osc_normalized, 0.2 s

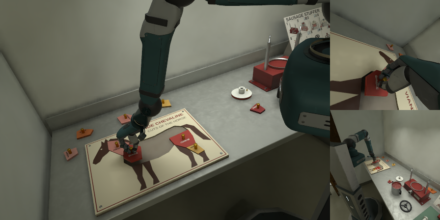R 622 153 54, 0 1 -100, 97 23 0, 4, tips 15 36 124, 23 54 125, 7 56 125. Base. Camera 132 556 637, 49 -66 -57, -85 -51 -14

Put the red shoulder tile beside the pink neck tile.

[-0.001, 0.003, -0.032, -0.039, -0.002, 0.055, 1.00, 0.000, -0.007, 0.006, 0.000, 0.005, 0.006, 0.000, 0.000, 0.000, 0.000, 0.000, 0.000]
